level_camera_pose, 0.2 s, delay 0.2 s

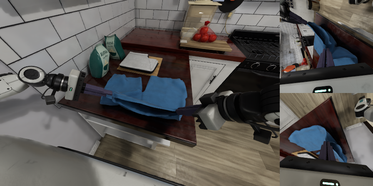R 171 345 202, -31 84 45, -81 2 -59, 3. L -152 349 301, 81 55 18, -52 83 -21, 3. Base. Head 14 49. Camera 1325, 0 75 66, 100 0 0
R543586301469584545419502441003 L462587325581555518448583479003 B500500500 E500500

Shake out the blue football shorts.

R540595293470588536424500435003 L460596318580559513443580482000 E501499
